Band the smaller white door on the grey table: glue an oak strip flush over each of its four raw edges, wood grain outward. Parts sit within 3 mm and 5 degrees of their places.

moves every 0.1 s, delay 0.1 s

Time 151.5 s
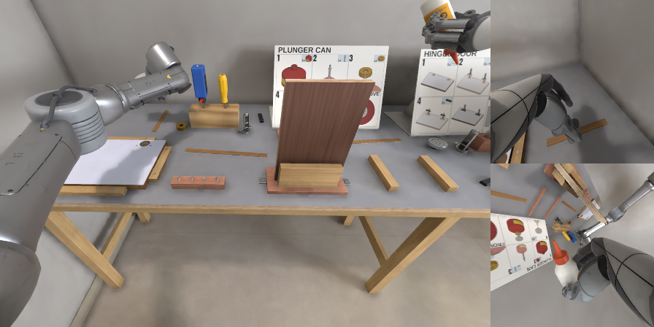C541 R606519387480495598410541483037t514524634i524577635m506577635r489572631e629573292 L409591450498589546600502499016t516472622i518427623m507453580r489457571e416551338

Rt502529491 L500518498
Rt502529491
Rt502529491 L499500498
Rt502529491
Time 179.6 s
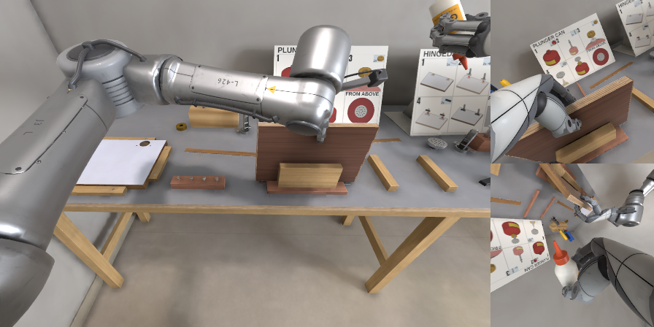C541 R605519379483493598408537487037t514524634i525577635m507578635r489572631e632577285 L543571362524597503494504400018t515469634i525435635m506436635r489437632e440532340

R463503497500501503500t502529491 L483475498502500499500t499504499i500494500m500494500r500494500
R453505496500501504500t502529491e487517508 L464485498505501498500t499507499i500491500m500490500r500490500
R448506496500500504500t503529491 L452497498506502497500t499509500i500489500m500488500r500490500
R447506497500500504500t503529491 L448504499506501497500t499507500i500490500m500489500r500489500
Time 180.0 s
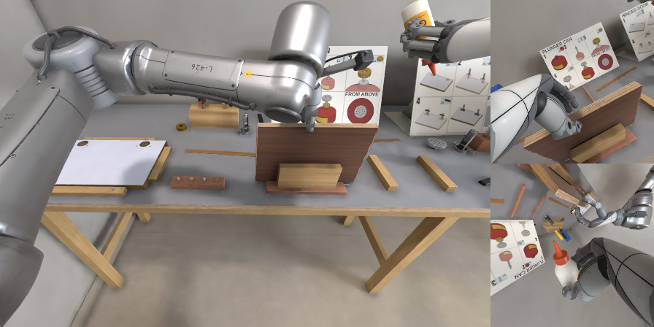C541 R588522378485493599406533488037t514524634i525577635m507578635r489572631e629582287 L533563362526596508493510401030t515474634i525428635m506428635r489429632e432527339

R449507496500500505500t503529491 L449508501505501497500r500491500
R450508496500500505500t503529491e482514511 L450511504504502497500e445516484
R450508496500500505500t503529491e481513513 L452514510e447514482
R449509496500500505500t503529491e480512513 L454517516499501498500e452516480
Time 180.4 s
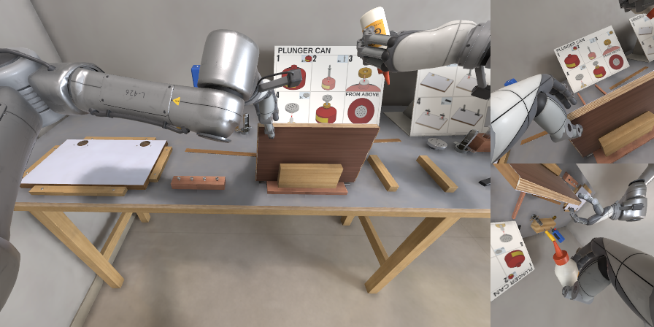C541 R566526377487492599404526489037t514524634i525577635m507578635r489572631e623588291 L512567363530594514492517402043t514479634i525420635m506419635r489419632e408533334

R449510496500500504500t503529491e478512514 L457520521497501498500e457517480
R449510497500500504500t503529491 L461522525496501499500e464514481
R450510496500500505500t503529491 L463523527495501499500
R451511496500500505500t503529491 L465523528495501499500
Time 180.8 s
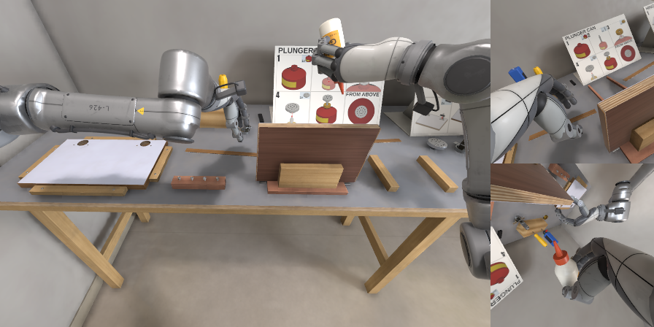C541 R544531376489491599402519490037t514524634i525577635m507578635r489572631e615593297 L494576373533594509490513401044t514480634i525420635m506419635r489418632e389540325

R451512496500500504500t503529491 L466523528495501499500
R451512496500500504500t503529491 L466522527495500499500
R452511496500500505500t503529491 L471519523496500499500
R453511496500501504500t503529491 L478514517497500499500
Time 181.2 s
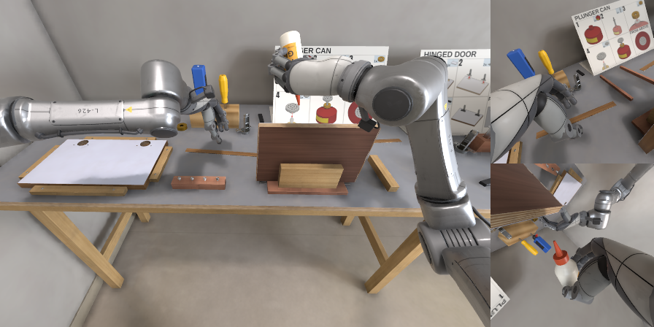C541 R523536375490491599401512491037t514524634i525577635m507578635r489572631e601598302 L479587385534594500489504401044t514480634i525420635m506419635r489418632e380544318

R460509496500501503500t503529491 L488508510
R470507496500500503500t503529491 L495502503
R482504497t503529491 L500499499
Rt503529491
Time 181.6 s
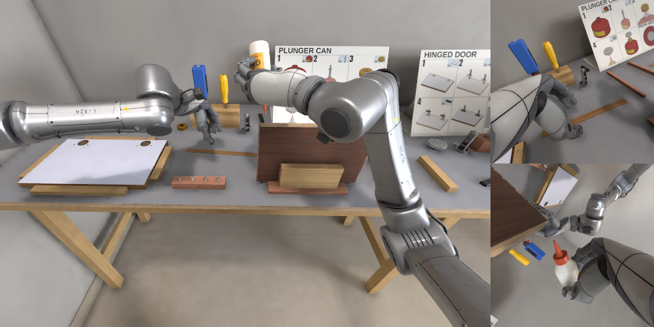C541 R507540374492490599401507492037t514524634i525577635m507578635r489572631e587604306 L475590389535594498489502401044t514480634i525420635m506419635r489418632e378545316

Rt503529491
Rt503529491
Rt503529491
Rt503529491
Rt503529491
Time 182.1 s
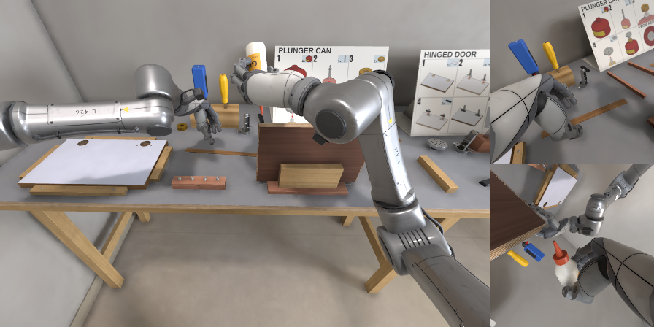C541 R506540374492490599401507492037t514524634i525577635m507578635r489572631e585604306 L475590389535594499489503401044t514480634i525420635m506419635r489418632e378546316

R502499498t503529491 L503499499
Rt503529491
R502499499t503529491
Rt503529491 L501498498
Rt503529491
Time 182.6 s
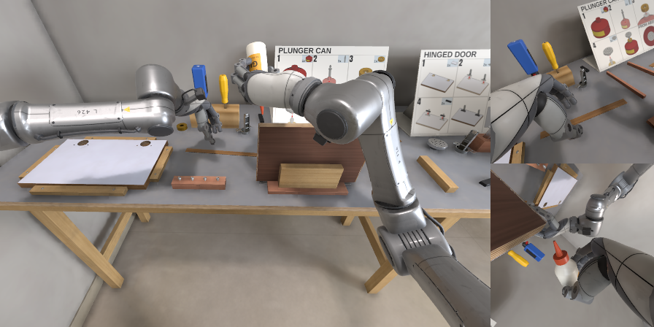C541 R506540374492490599401507492037t514524634i525577635m507578635r489572631e585605306 L475590389535594499489502401044t514480634i525420635m506419635r489418632e378546317

Rt503529491 Li500499500
Rt503529491 Lt499504501i499494501m500506498r500502499
Rt503529491 Lt498513502i497483502m499519486r499518491
Rt503529491 Lt496522501i495478501m500531465r500535471
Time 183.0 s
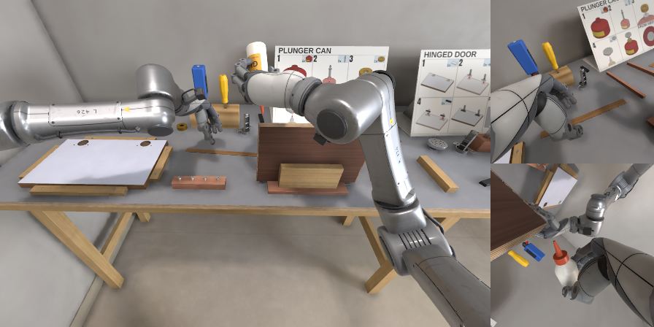C541 R506540374492490599401507492037t514524634i525577635m507578635r489572631e585605306 L475590389535594499489503401046t513482634i524416636m506422634r489420631e378546317

Rt503529491 Lt496523499i494475498m501527456r501535450
Rt503529491 Lt497519497i494484497m502514462r502520454
Rt503529491 Lm501503483
Rt503529491 Lt499505499m500502493r500499489
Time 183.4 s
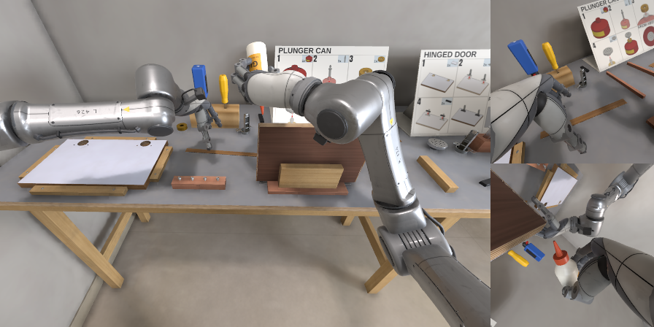C541 R506540374492490599401507492037t514524634i525577635m507578635r489572631e585605306 L475590389535594499489503401070t509507634i517389635m507453586r489458580e378546317

Rt503529491 Lm500500496r500499494
Rt503529491
Rt503529491
Rt503529491
Rt503529491
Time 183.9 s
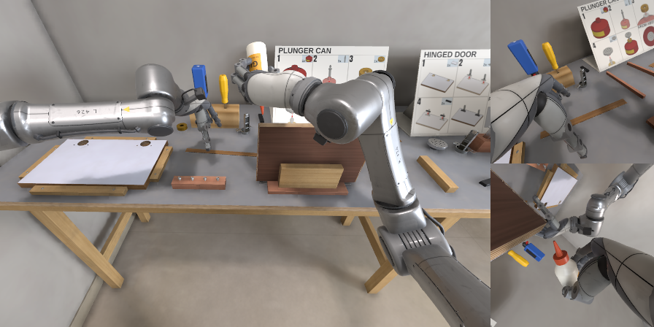C541 R506540374492490599401507492037t514524634i525577635m507578635r489572631e585605306 L475590389535594499489503401074t509510633i516388634m507453580r489456571e378546317

Rt503529491
Rt503529491
Rt503529491
Rt504529491
Rt504529491
Rt504529491
Rt504529491
Rt504529491
Rt504529491
Rt504529491
Rt504529491
Rt504529491
Rt504529491
Rt504529491
Rt504529491
R500501498t504529491 Lt501495501i500507501
R500507498500500501500t504529491 Lt501492501i500510501
R500512498t504529491 Lt502489501i500512501
R499514498t504529491e503509492 Lt502489500i500511500
R503511498t504529491 Lt502491500i500511497
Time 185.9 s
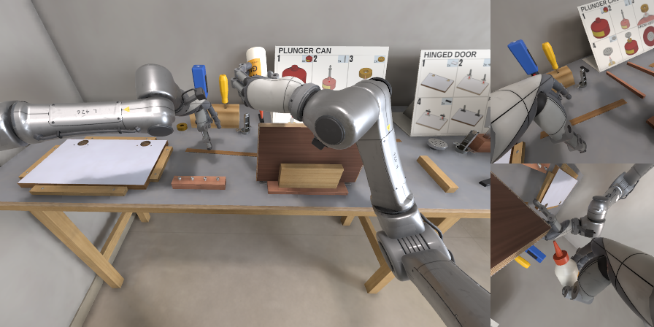C541 R506544374492491599400506492037t514524634i525577635m507578635r489572631e585607304 L475590389535594499489503401061t510502634i516398636m507453580r489456571e378546317

R511505498t504529491 Lt502491496i500511493
R517500498t504529491 Lt502491493i500510490
R520499499t504529491 Lt502490490i500509491
R520499499t504529491 Lt503490491i501509494
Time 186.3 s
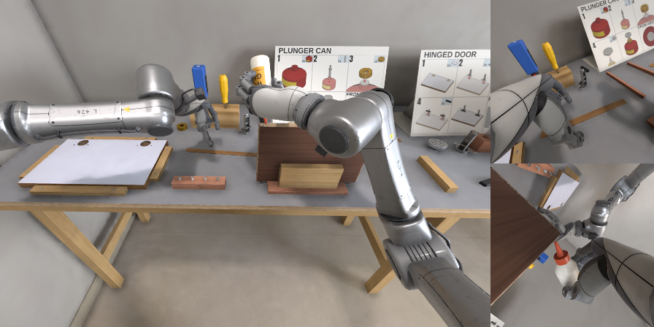C541 R509547374492490599400506492037t514524634i525577635m507578635r489572631e589609301 L475590389535594499489503401043t512491633i516412631m507453580r489456571e378546317

R519499499t504529491 Lt502490495i501510498
R518498498500500500500t504529491 Lt502491498i501506500
R519499498t504529491 Li500505500
R519499499t504529491 Lt501496500
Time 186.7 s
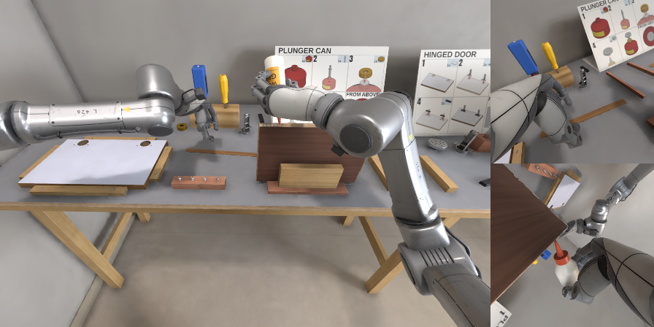C541 R518547374491491599401506492037t514524634i525577635m507578635r489572631e596609298 L475590389535594499489503401023t515478623i517425624m507453580r489456571e378546317

R519499499t504529491e516498492 Lt501496500
R518499499t504529491e516498492 Lt499503501i501505499m500500499
R519499499t504529491 Lt500499500i500501500m499500500
R519499498t504529491 L505501503t500499499m500500501e507500506
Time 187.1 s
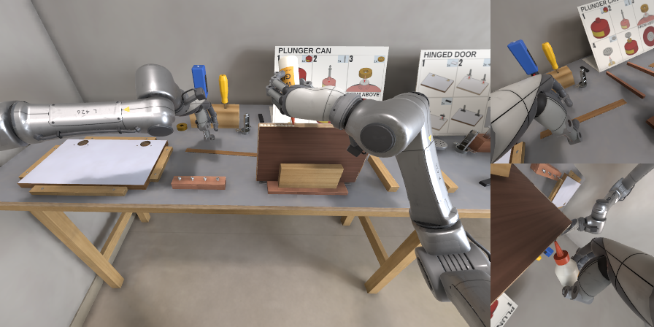C541 R526547374491491599401506492037t514524634i525577635m507578635r489572631e602609294 L475590389535594499489503401017t516473623i518427623m507453580r489456571e378546317

R518499498t504529491 L514506512t501497499m500500501e517502514
R519499499t504529491 L518512516i500499500e520511517
R519499500t504529491 L514518511e514517513
R518498499t504529491 L507516505e508513507
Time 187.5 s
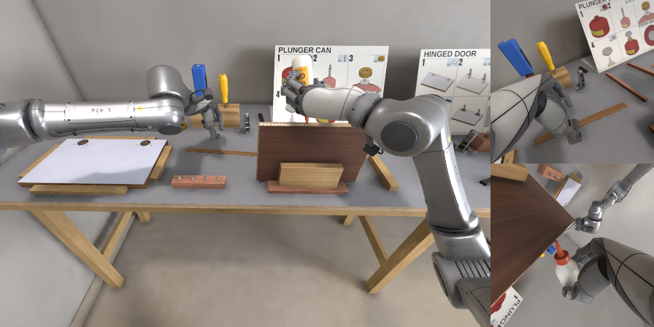C541 R534547374491491599401506492037t514524634i525577635m507578635r489572631e608608291 L480593394535594498489502401016t516473622i518427624m507453581r489456571e383547321

R517499497t504529491 L502509500
R518499498t504529491 L500502499
R519498499t504529491
R519499499
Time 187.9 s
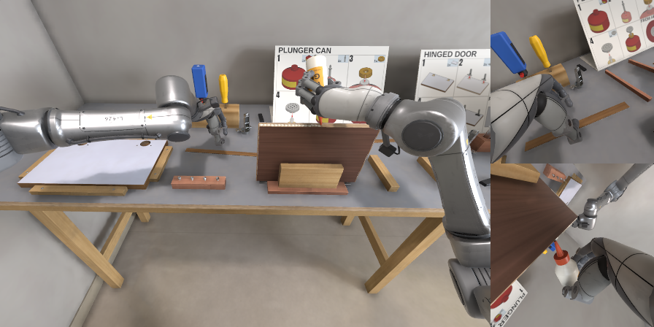C541 R541547373491491599401506492037t514524634i525577635m507578635r489572631e613608286 L482598395535594498489502401016t516472622i518427623m507453581r489456571e385550322

R518500499
R518499499
R518499499
R518499498
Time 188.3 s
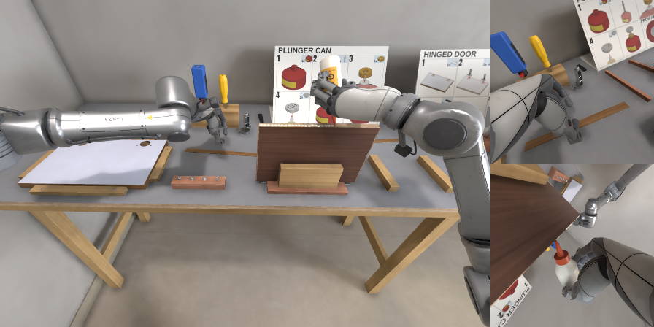C541 R549547373491491599401506492037t514524634i525577635m507578635r489572631e617608282 L482598395535594499489503401016t516472622i518427623m507453581r489456571e385550322

R518499498
R518499499
R517499499
R517499499
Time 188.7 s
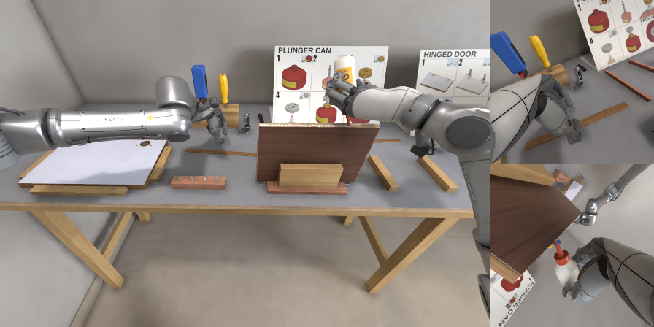C541 R558547373491491599401506492037t514524634i525577635m507578635r489572631e621608279 L482598395535594499489503401016t516472622i518427623m507453581r489456571e385550322

R518499499
R518499499
R518499498
R518499498
